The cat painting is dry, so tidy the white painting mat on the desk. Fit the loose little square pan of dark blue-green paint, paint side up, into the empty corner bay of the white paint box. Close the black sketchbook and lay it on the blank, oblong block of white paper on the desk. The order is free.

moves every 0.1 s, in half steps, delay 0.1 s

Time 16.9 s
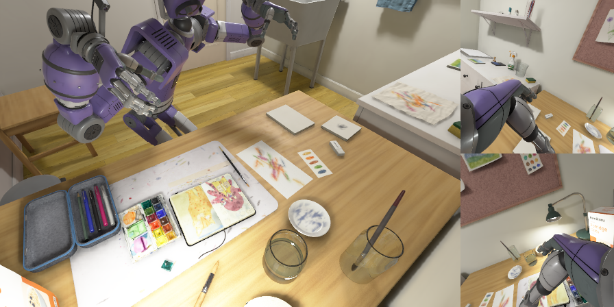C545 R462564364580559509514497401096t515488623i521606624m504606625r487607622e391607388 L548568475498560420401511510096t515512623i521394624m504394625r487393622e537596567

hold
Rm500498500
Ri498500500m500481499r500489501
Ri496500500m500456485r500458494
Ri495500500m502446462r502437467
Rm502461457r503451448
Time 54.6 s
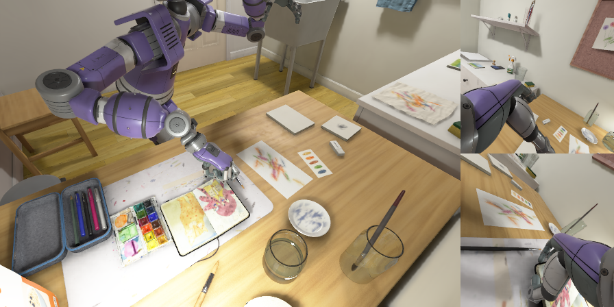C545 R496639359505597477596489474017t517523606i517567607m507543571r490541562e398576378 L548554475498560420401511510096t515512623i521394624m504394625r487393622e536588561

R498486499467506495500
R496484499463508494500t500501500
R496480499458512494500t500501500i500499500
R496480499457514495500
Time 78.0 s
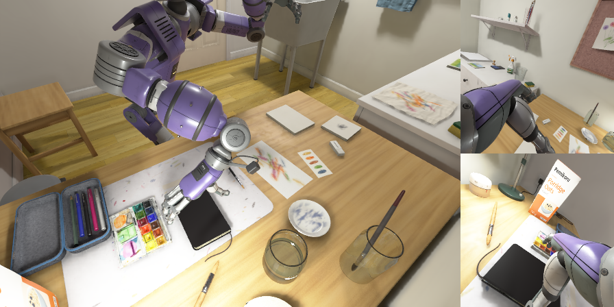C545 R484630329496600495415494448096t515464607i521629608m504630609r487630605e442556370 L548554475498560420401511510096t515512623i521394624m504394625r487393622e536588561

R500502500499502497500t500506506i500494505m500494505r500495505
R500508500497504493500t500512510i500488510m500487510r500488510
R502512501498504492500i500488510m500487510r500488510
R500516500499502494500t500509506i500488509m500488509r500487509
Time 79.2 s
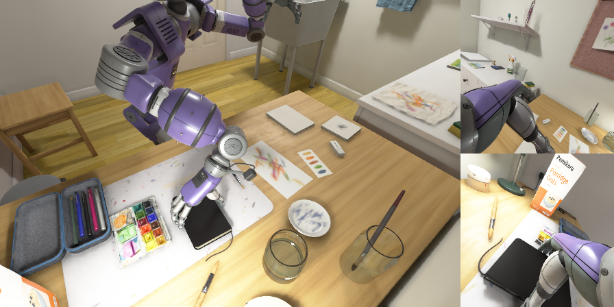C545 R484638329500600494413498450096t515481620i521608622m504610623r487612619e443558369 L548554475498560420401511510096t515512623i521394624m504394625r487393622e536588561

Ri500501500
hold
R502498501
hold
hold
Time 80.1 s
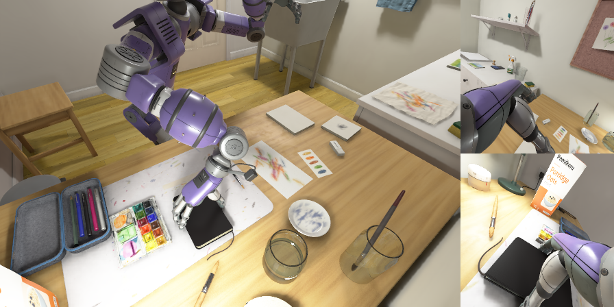C545 R484638330500600494413498450096t515486621i521607624m504607625r487608621e444558369 L548554475498560420401511510096t515512623i521394624m504394625r487393622e536588561

Rm500494500r500495500
Rt500498499m500495500r500495500
Ri500501500m500495500r500501500
Rt500506502m500501500r500499500
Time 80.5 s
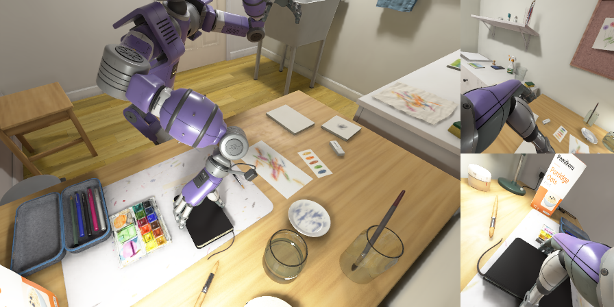C545 R485638330501600494413498450096t515484621i521609622m504601625r487602621e444558369 L548554475498560420401511510096t515512623i521394624m504394625r487393622e536588561

hold
Ri500499500m500501500r500499500
Rt500504502
hold
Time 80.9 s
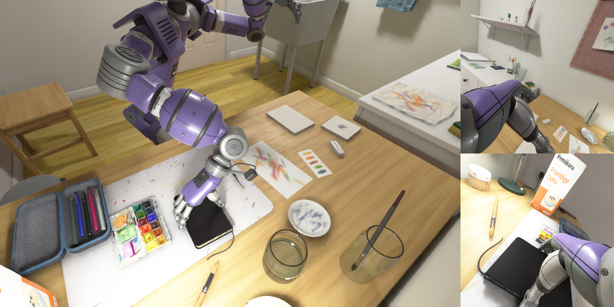C545 R485638330501600494413498450096t515486622i521609622m504602625r487604621e444558369 L548554475498560420401511510096t515512623i521394624m504394625r487393622e536588561

hold
hold
Rt499502501
Rt500501500r500499500
Rt500499500m500501500r500501500
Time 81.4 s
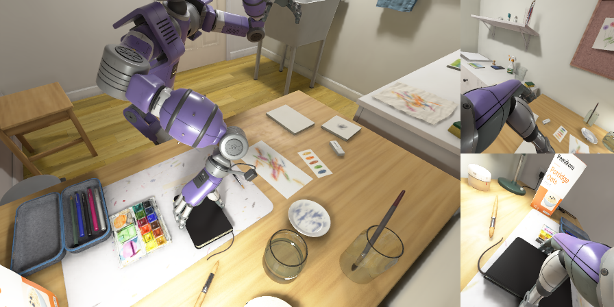C545 R485638330501600494413498450096t515486623i521609622m504602625r487604621e444558369 L548554475498560420401511510096t515512623i521394624m504394625r487393622e536588561

Rt500499500i500502499
Rt500498499i500503498m500502500r500502500
Rt500497498i500503498m500503500r500503500
Rt500495497i500505497m500507498r500507498
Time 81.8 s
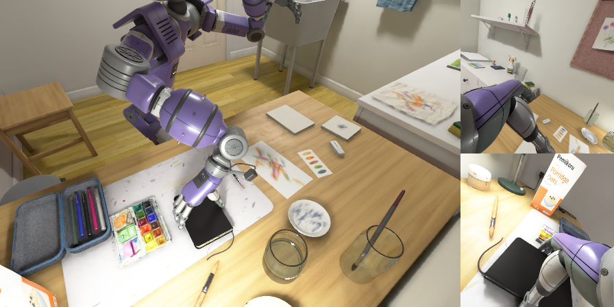C545 R485638330501600494413498450096t516485622i521611621m504604625r487606621e444558369 L548554475498560420401511510096t515512623i521394624m504394625r487393622e536588561

Rm500510496r500509496
Ri500502499m500507496r500506497
Ri500499501
hold
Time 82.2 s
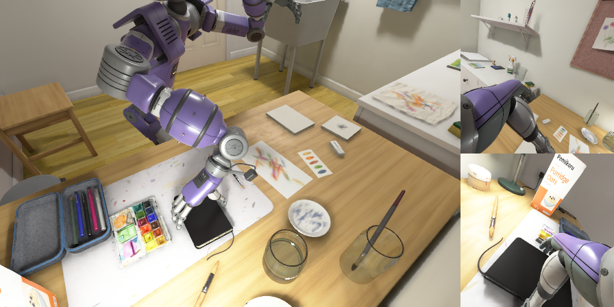C545 R484638330500600494413498450096t515481619i521615619m504614621r487615618e444558369 L548554475498560420401511510096t515512623i521394624m504394625r487393622e536588561

hold
R500500500501500498500
R502498501504500493500
R505498503509502489500
R503500502508502491500
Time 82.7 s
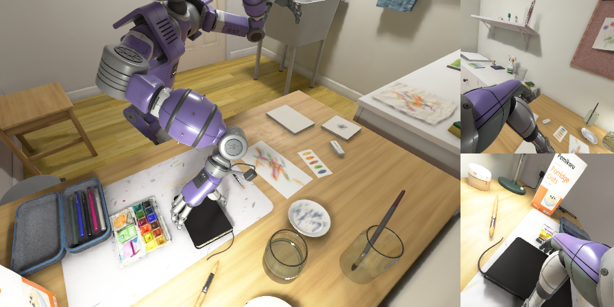C545 R485638330503600496413501450096t515480619i521614620m504614621r487615618e442558369 L548554475498560420401511510096t515512623i521394624m504394625r487393622e536588561

R502504501
R500506500
R500506500
hold
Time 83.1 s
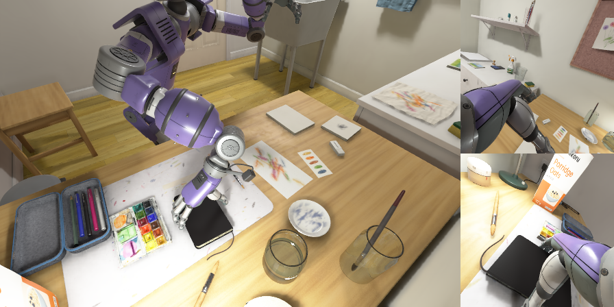C545 R485639330506600499413505451096t515480619i521614620m504614621r487615618e442558369 L548554475498560420401511510096t515512623i521394624m504394625r487393622e536588561

hold
hold
Rt500506503i500495503m500496503r500494503
hold
Rt500506503i500494503m500495503r500495503
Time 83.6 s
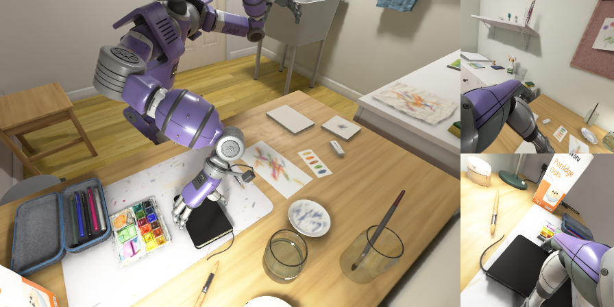C545 R485639330506600499413505451096t515483621i521611621m504613622r487611619e442558369 L548554475498560420401511510096t515512623i521394624m504394625r487393622e536588561

Rt500504502i500499500m500493503r500495502
Rt500504502r500495501
Rt500502501i500502499m500493502r500495500
Rt500499500m500492502r500495500
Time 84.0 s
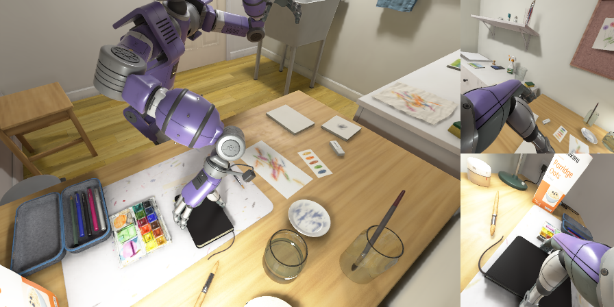C545 R485638330505600499413504451096t515488623i521609622m504611624r487605621e442558369 L548554475498560420401511510096t515512623i521394624m504394625r487393622e536588561

Rr501500500
hold
Rr500502500
hold
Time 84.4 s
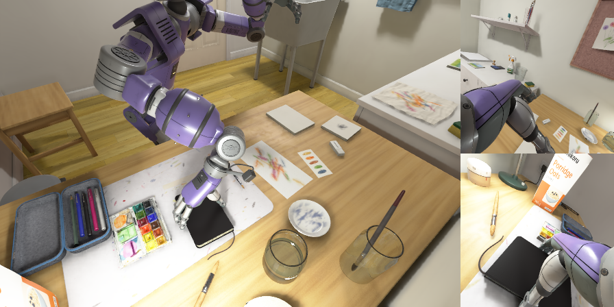C545 R485638330505600499413504451096t516487623i521610622m504609624r487605621e442558369 L548554475498560420401511510096t515512623i521394624m504394625r487393622e536588561

hold
Rt500501500m500499500r500499500
Rt500502500i500499500m500498500
hold
Rt499501501
hold
Rt500504502i500496503m500494502r500499500
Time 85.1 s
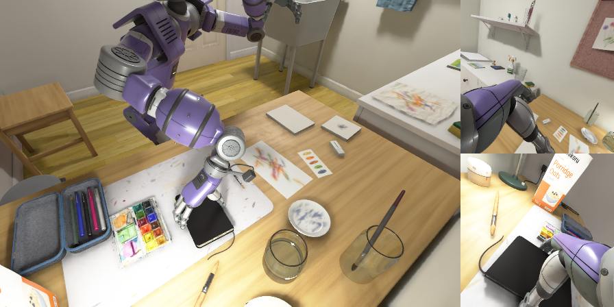C545 R485638330505600499413504451096t515488623i521609622m504610623r487604621e442558369 L548554475498560420401511510096t515512623i521394624m504394625r487393622e536588561

hold
Ri500497502
Rm500496501r500498501
hold
Rt500504501
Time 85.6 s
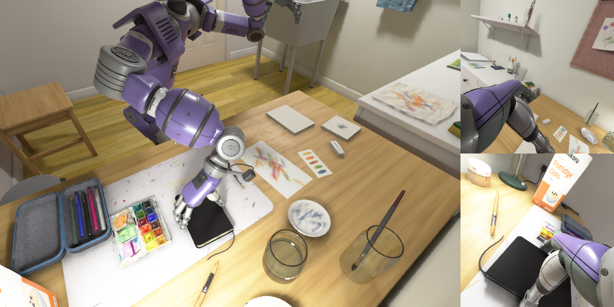C545 R485638330505600499413504451096t515488623i521609623m504608624r487603622e442558369 L548554475498560420401511510096t515512623i521394624m504394625r487393622e536588561

Rr501500500
hold
R502502501t500502501i500498501m500498501r499500500
R502496501t500500501i500499500m500499500r499500500
R500492500t500499499i500501499m500501499
R498494499496500502500t500498499i500502499m500503499r500502500
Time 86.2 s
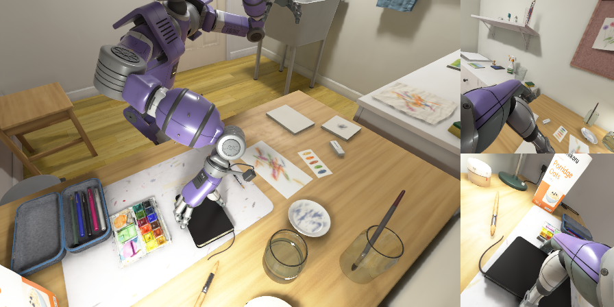C545 R486638330506600499413504451096t515488623i521609623m504607625r487604622e442558369 L548554475498560420401511510096t515512623i521394624m504394625r487393622e536588561

R496498499494500506500t500498499i500505498m500504499r500503500
R496502499492500509500t500498498i500508496m500504498r500503500
R495504497491502511500t500492496i500511494m500508495r501509495
R495504497489502509500t502487493i500511493m500512491r501512492
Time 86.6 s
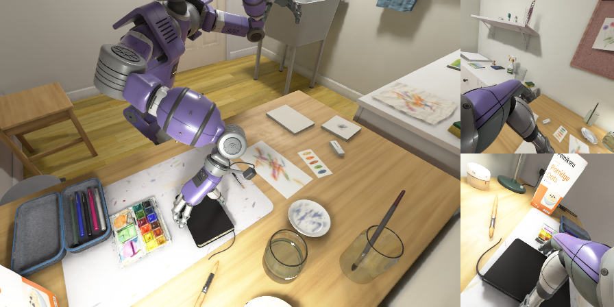C545 R485637330501600494413498451096t515484621i521611622m504612622r487607621e444557369 L548554475498560420401511510096t515512623i521394624m504394625r487393622e536588561

R495504497489500509500t501489493i500511492m500509493
R494506498493500507500t499494496i500508494r500509494
R496506499496500507500t498498498i500506495
R498506499498502503500i500500498
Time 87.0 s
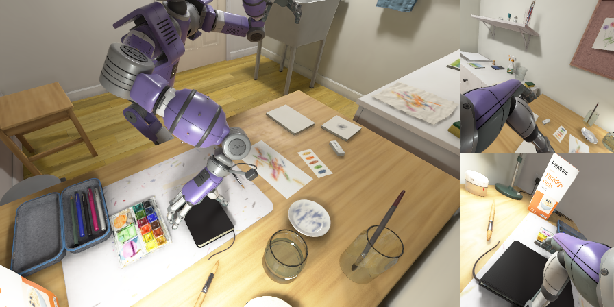C545 R483638329496599488413491452096t516472614i521622615m504622615r488620613e446558370 L548554475498560420401511510096t515512623i521394624m504394625r487393622e536588561

hold
hold
hold
Rt500502501i500499501m500499501r500498502
Rt500505504i500497503m500496504r500495504
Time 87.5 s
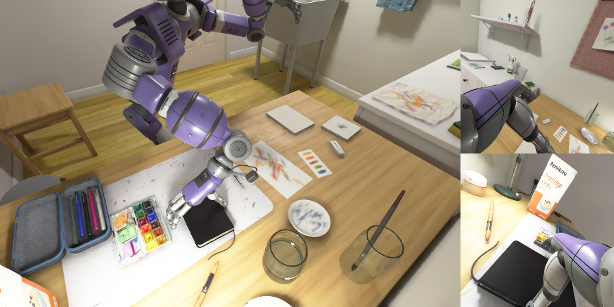C545 R483639329494599487413489453096t515472614i521621614m504622615r488623611e447558370 L548554475498560420401511510096t515512623i521394624m504394625r487393622e536588561

Rt500505503
Rt500502501i500495503m500495503r500494504
R500500500499500502500t500496497i500494503m500494503r500495503
Rt500496497i500495503m500495503r500495503
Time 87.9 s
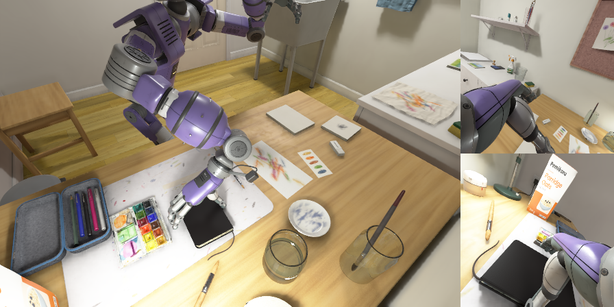C545 R483639329494599487413489453096t515475616i521616618m504616619r488615617e447558370 L548554475498560420401511510096t515512623i521394624m504394625r487393622e536588561

Rm500496503r500495503
Ri500498502m500496503r500495503
Ri500497503m500495503r500495503
Ri500496503m500495503r500495502
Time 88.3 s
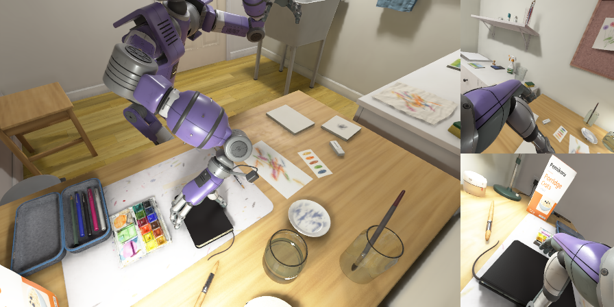C545 R483639329494599487413488453096t515473614i521613620m504611623r488610620e448558370 L548554475498560420401511510096t515512623i521394624m504394625r487393622e536588561

Ri500492504m500495502r500495501
Ri500492503m500495501r500495500
Ri500494502m500495500r500495500
Ri500496501m500495500r500495500
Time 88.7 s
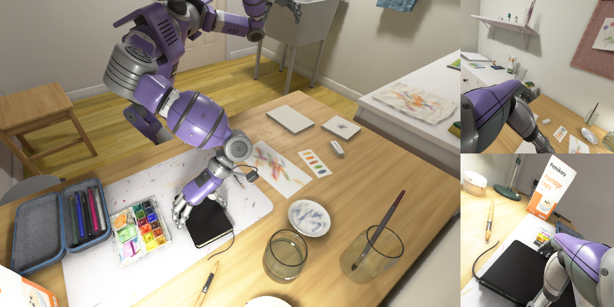C545 R483639329494599487413488453096t514473614i521604625m504604625r488603621e448558370 L548554475498560420401511510096t515512623i521394624m504394625r487393622e536588561

Ri500496501m500495500r500495500
Ri500494500m500495500r500495500
Rm500495500r500495500
Rt501499500i500496500m500495500r500495500
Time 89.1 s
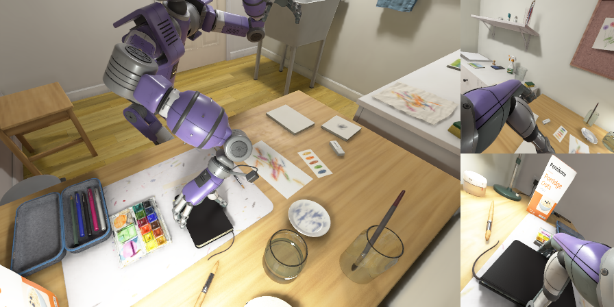C545 R483639329494599487413488453096t515472613i521597625m504597625r488596621e448558370 L548554475498560420401511510096t515512623i521394624m504394625r487393622e536588561

Rt500497499i500495500m500495500r500495500
Rt500497498i500495500m500495500r499500500
Ri500495500m500495500
Ri501500500m500495500
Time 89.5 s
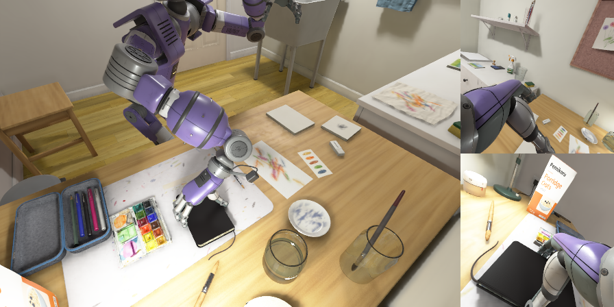C545 R483639329494599487413488453096t515469611i521592625m504591625r487594621e448558370 L548554475498560420401511510096t515512623i521394624m504394625r487393622e536588561

Rm500495500
Ri500501500m500495500
Rt500501501i500498500m500499500r501499500
Rt500502501m500501500
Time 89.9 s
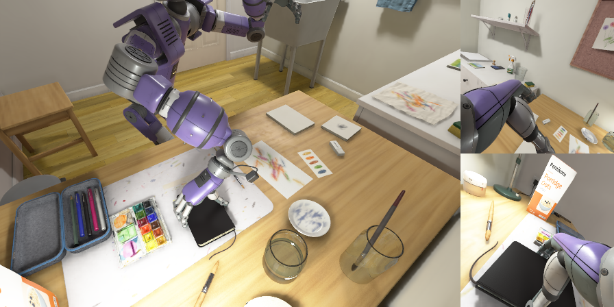C545 R483639329494599487413488453096t515468611i521591625m504587625r488594621e448558370 L548554475498560420401511510096t515512623i521394624m504394625r487393622e536588561

Rt500503502
Ri500499500r500499500
Rm500499500
Rt500501501
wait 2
R500498500502500494500
R502496501503498488500i500501500m500501500
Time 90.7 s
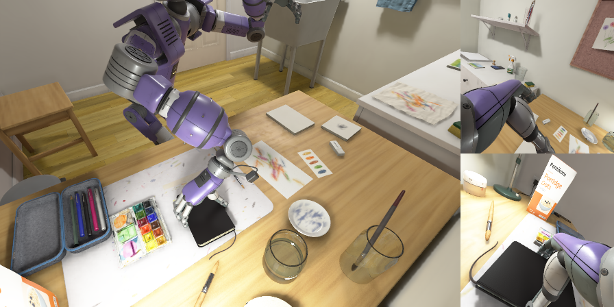C545 R483639329494599487413488453096t515470612i521591625m504588625r488593621e448558370 L548554475498560420401511510096t515512623i521394624m504394625r487393622e536588561

R501496503503498488500t500499499i500502500m500502500r500502500
R502498504t500498498i500503500m500503500r500503500
R503500502499500497500t500495494i500509500m500509500r500509500
R506500502t500495495i500510500m500515500r500512499
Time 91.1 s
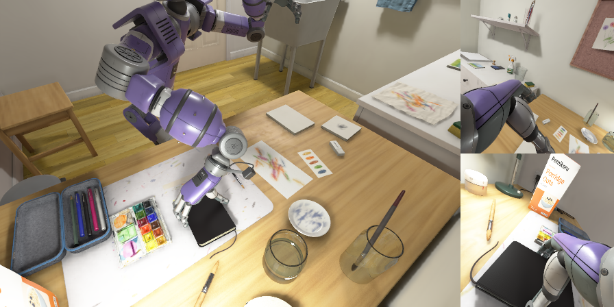C545 R484638330500599489413495452096t515467610i521596625m504592625r488597622e443558369 L548554475498560420401511510096t515512623i521394624m504394625r487393622e536588561

R503500502498500499500t500497497i500517495m500519498r500517496
R503500502497500501500t500501501i500514494m500517495r500513495
R502502501498500503500t500503502
R502502501498500503500t500503503
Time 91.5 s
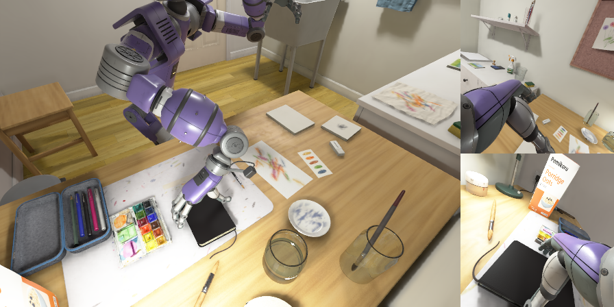C545 R484638330501599487413494452096t515465607i521612621m504612622r488614617e444558369 L548554475498560420401511510096t515512623i521394624m504394625r487393622e536588561

R502502501498500503500t500503504r500501500
R500502500498500503500t500504504
Rt500504503
Rt500504503
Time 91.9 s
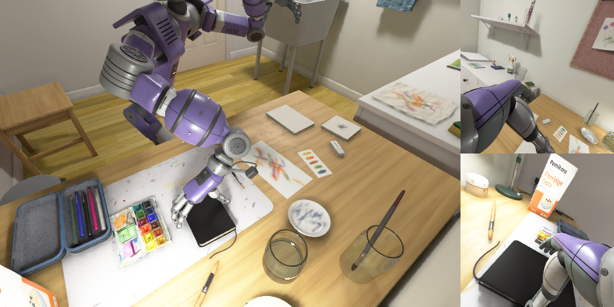C545 R485639330498599486413491452096t515471613i521614619m504615621r488615617e446558370 L548554475498560420401511510096t515512623i521394624m504394625r487393622e536588561

Rt500504503
Rt501504503
Rt501505502
R500498500502500497500t502504502
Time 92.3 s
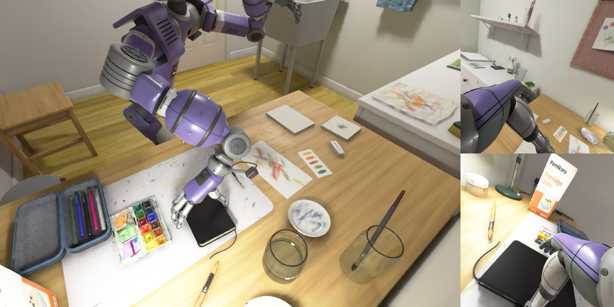C545 R485639330498599486413491452096t516476617i521614619m504615621r488615617e446558370 L548554475498560420401511510096t515512623i521394624m504394625r487393622e536588561

R500496500504500493500t501503501
R498496499504500491500t500501501
R498496499503500492500t498501500
hold
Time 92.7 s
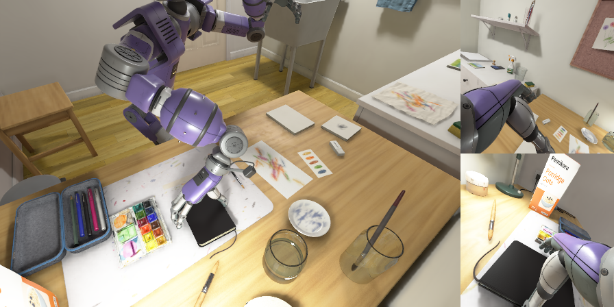C545 R485638330503599488413497452096t516479618i521614619m504615621r488615617e442558369 L548554475498560420401511510096t515512623i521394624m504394625r487393622e536588561

hold
hold
R500502500498500503500
R502504501497500508500
R502504501497500508500
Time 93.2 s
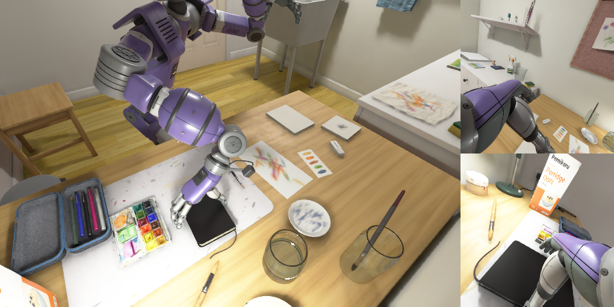C545 R485638330502599488413496452096t515479618i521614619m504615621r488615617e444557369 L548554475498560420401511510096t515512623i521394624m504394625r487393622e536588561

R502504501497500505500
hold
hold
hold
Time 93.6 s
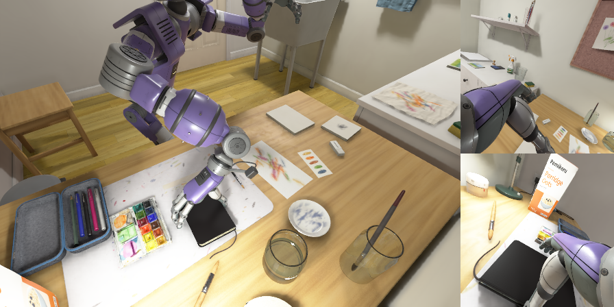C545 R485639330499599486413492452096t515479618i521614619m504615621r488615617e445557370 L548554475498560420401511510096t515512623i521394624m504394625r487393622e536588561

Rt500502501i500496502m500497502r500497502
Rt500504503i500494504m500494503r500495503
Ri500494503m500494503r500495503
Rt500504502i500493503m500494503r500494503
Rt500505503i500492503m500495502r500495502
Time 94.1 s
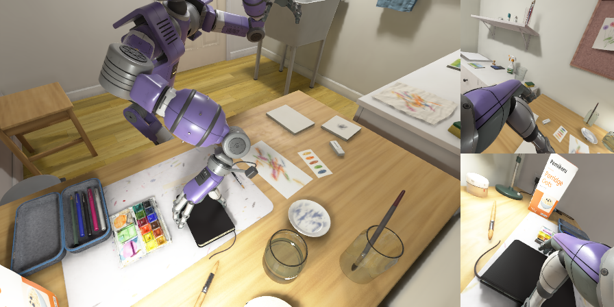C545 R485639330499599486413492452096t515482620i521610623m504610623r488611620e445557370 L548554475498560420401511510096t515512623i521394624m504394625r487393622e536588561

Ri500497501m500495501r500495501
Rt500500499i500501500m500495500r500495500
Rm500495500r500495500
Rm500495500r500495500
